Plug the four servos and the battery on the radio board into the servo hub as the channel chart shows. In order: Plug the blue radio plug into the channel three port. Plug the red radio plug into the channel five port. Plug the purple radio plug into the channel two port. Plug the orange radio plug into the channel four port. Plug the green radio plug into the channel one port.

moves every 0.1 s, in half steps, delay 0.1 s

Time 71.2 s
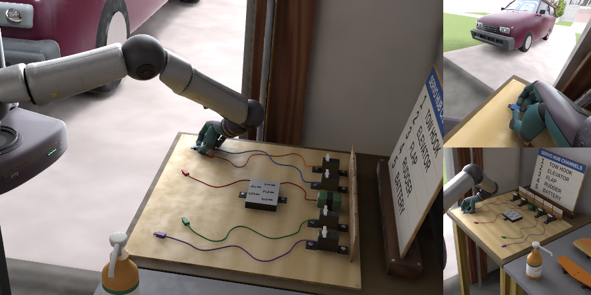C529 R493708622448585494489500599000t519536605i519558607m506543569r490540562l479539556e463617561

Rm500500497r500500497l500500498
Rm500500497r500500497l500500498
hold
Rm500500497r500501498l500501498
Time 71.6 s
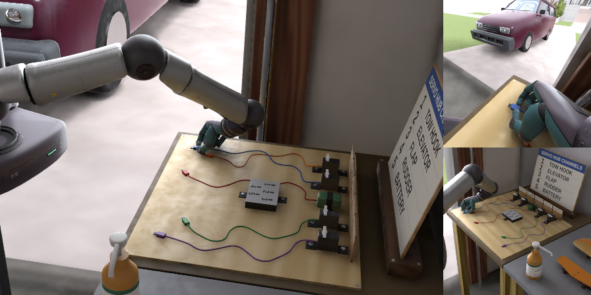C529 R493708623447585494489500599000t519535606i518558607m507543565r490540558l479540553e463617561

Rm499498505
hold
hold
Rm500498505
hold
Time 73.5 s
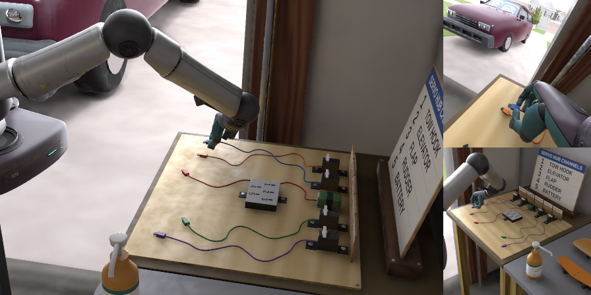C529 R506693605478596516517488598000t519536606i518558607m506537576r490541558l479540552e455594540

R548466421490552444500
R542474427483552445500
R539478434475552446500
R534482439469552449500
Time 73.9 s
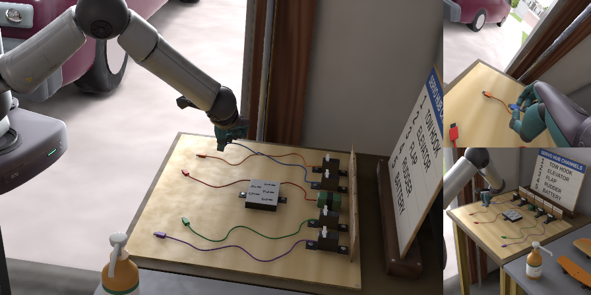C529 R514690594511599509540488591000t519536606i518558608m506537576r490541558l479540552e446583531

R530486443464552451500
R528488447460552454500
R528490451457552457500e486480533
R527492453455552460500e494482566
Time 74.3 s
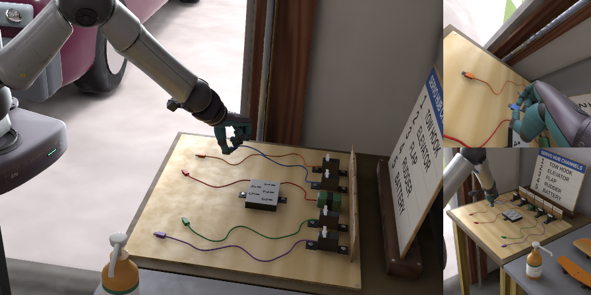C529 R520688585533593482562493579000t519536606i518558608m506537576r490541558l479540552e441577531

R528494456452554465500e503490590
R528494456451554469500e511500605
R531496455451558474500
R532498453451560478500
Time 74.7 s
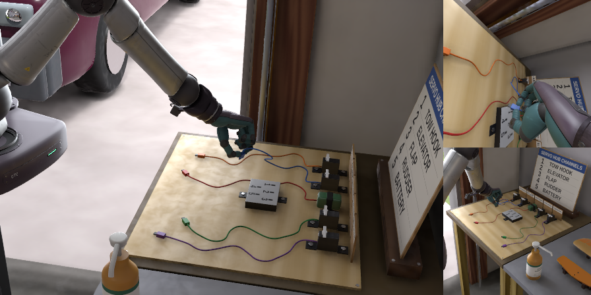C529 R525687578537580454579499561000t519536606i518558608m506537576r490541558l479540552e442576544

R534500450452562483500
R535504446454564489500
R540506442457566492500
R546510433462568495500
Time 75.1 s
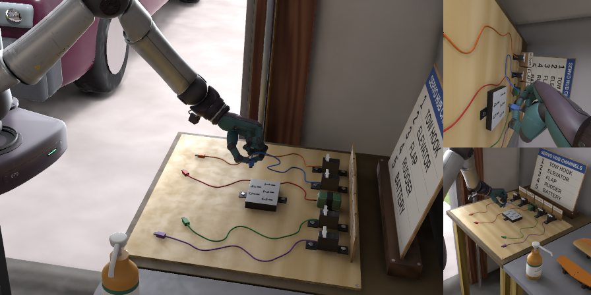C529 R531687567519561423596504527000t519536606i518558608m506537576r490541558l479540552e448584557

R551514427468566498500
R550520424476558499500
R546528429484546501500
R532534449490530502500
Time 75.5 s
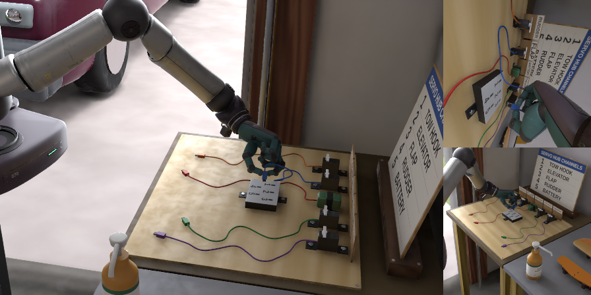C529 R538690555493551414600506496000t519536606i518558608m506537576r490541558l479540552e456599563

R517538470
R506530487
R500518496500502500500
hold
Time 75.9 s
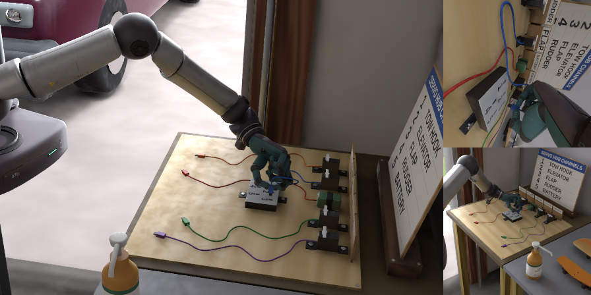C529 R539694553489549414599507491000t519536606i518558608m506537576r490541558l479540552e459606563

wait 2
R498498499
hold
R498504499499502497500
R497508501499504497500
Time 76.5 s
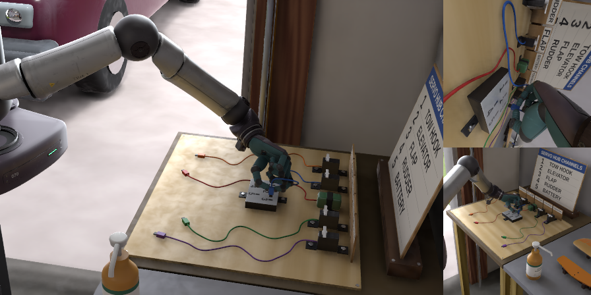C529 R539695553489549414599506490000t519536606i518558608m506537576r490541558l479540552e459607563

R497512501
R497510501
R498508499
R498508499
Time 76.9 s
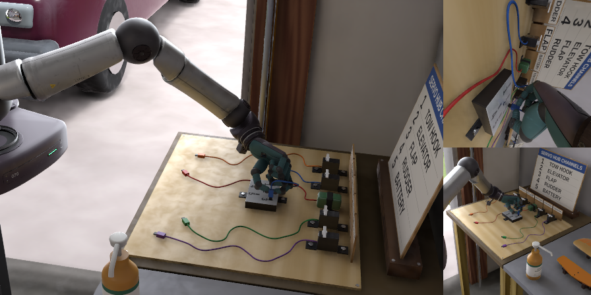C529 R539697553488549414599506489000t519536606i518558608m506537576r490541558l479540552e460609564

R498508499
R496508500
R496506500
hold
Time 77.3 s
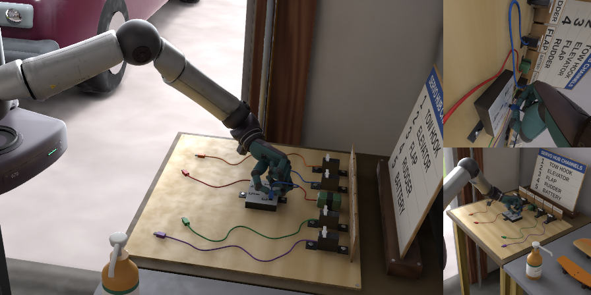C529 R539697553488549414599505489000t519536606i518558608m506537576r490541558l479540552e460610564

R496504500500500500500
hold
hold
Rm500499505
Rm500504510
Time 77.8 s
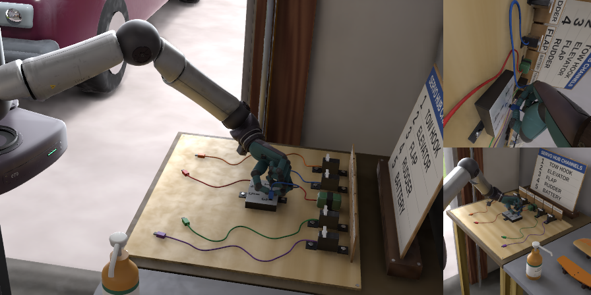C529 R539698553488549414599505489000t518536606i518558608m506537578r490541558l479540552e460610564

Rm500504510
Rm500504510
hold
R496504500m499501506
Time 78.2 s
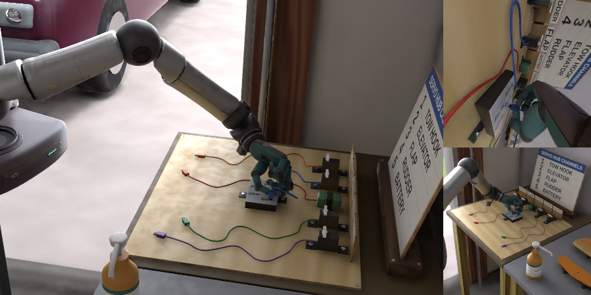C529 R539698553488549414599505489000t518536606i518558608m506540589r490541558l479540552e460610564

Rm499501506
hold
hold
hold
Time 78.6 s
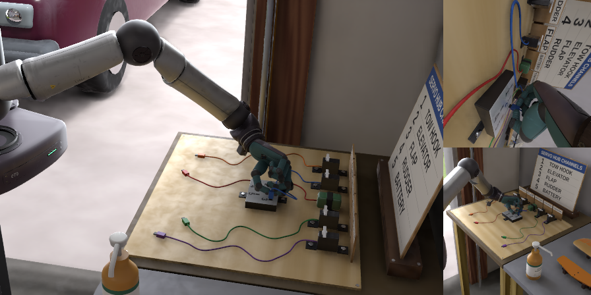C529 R539698553488549414599505489000t518536606i518558608m505540594r490541558l479540552e460610564

Rm500498503
hold
Rm500498503
Rm500500504
Rm500500505
hold
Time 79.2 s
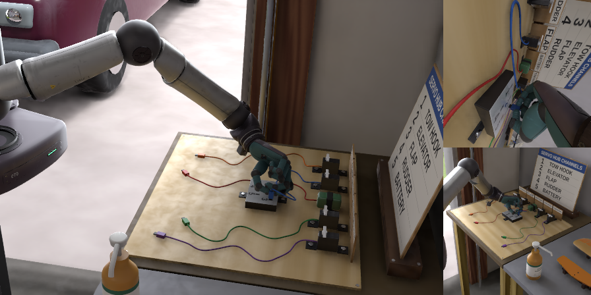C529 R539698553488549414599505489000t518536606i518558608m506537597r490541558l479540552e460610564

hold
R496504500
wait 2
R496508500
R494512499
R493516501
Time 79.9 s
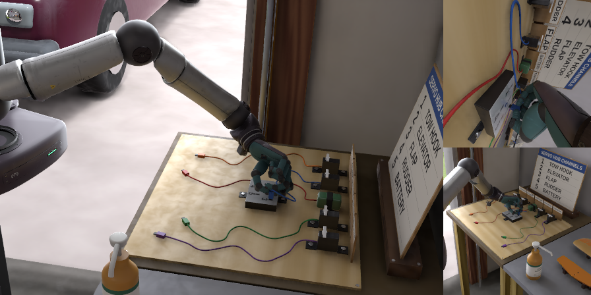C529 R540698553488549414599505489000t518536606i518558608m506537599r490541558l479540552e460610564

R493518501
R495520502
R496522500m500503506
Rm499504507
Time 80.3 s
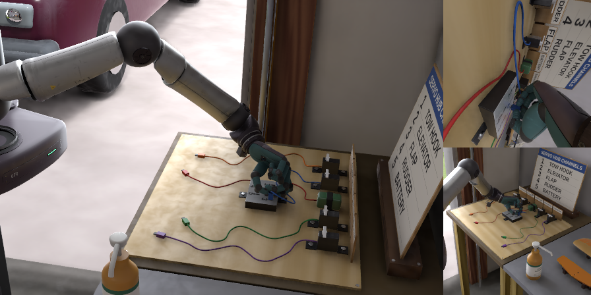C529 R539699553488549414599505489000t518536606i518558608m506537599r490541558l479540552e461611565

Rm499505507
Rm499506508
Rm500508509
Rm500509509
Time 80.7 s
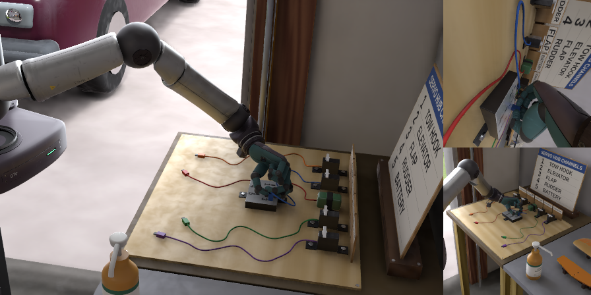C529 R539699553488549414599504489000t518536606i518558608m505537601r490541558l479540552e461611565

hold
Rm500502505
Rt502512493i503487492m499500498r500500504l500499504
R496508500t500492501i499508500m500508469l500499508
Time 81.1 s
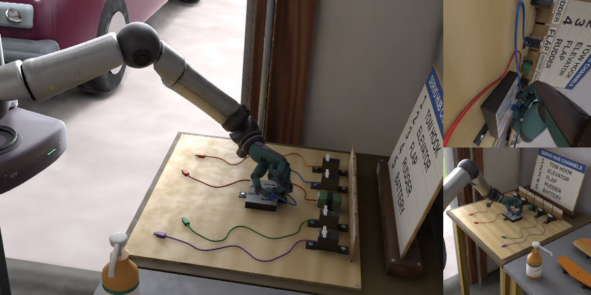C529 R539699553488549414599504489000t518535606i518558608m506537602r491540559l479540553e461612565

R496500498t500490501i499510500m500510468
R496494498t500490501i499512500r500500502
R499484497t500496500i500504500m500502496r500500502
R496486500t500501500i500499500m500498502
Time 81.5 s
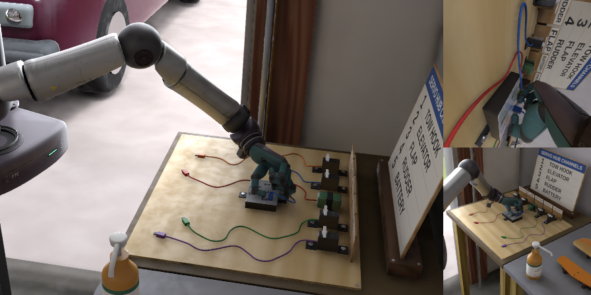C529 R540699553488549414599505489016t517526607i518568607m506546571r491540563l478539560e461611564

R498488504i500497500m500497503r500500502
R498486508t500502500m500498503
R500480513m500499501r499500502
R499468520m500500501
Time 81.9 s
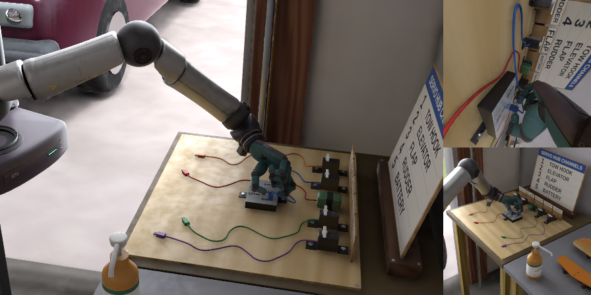C529 R540698554488549414599505489011t518528607i518566608m506543574r490540565l478539560e460610565

R500456527r500500501
R485448531506496501500
R464446532516488503500
R438450532532478507500
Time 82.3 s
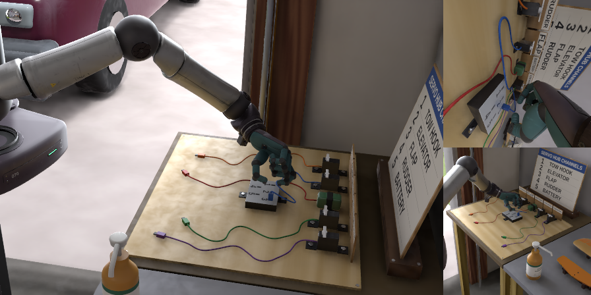C529 R539691559489551415599506491011t517528607i518566608m506544574r490540566l478539560e458605565

R416458535545466509500
R406468537556460509500
R404476537561458508500
R406484537565458508500
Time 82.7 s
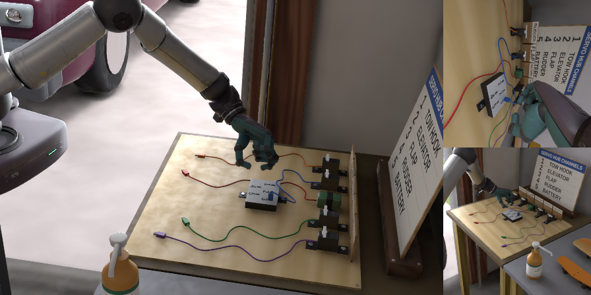C529 R527686565502571430599510513011t517528607i518566608m506544574r490540566l478539560e448584553

R412492535567460508500
R414498534570462512500
R417504533572466513500
R420510532573470516500
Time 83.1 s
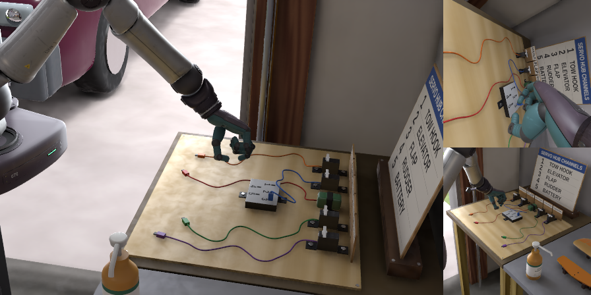C529 R514686571510591461593506536011t517528607i518566607m506544574r490540566l478539560e437572539

R421514530573474520500
R422522531573478524500e480494441
R425524530573482529500e490498480
R425530530573486533500e506508492
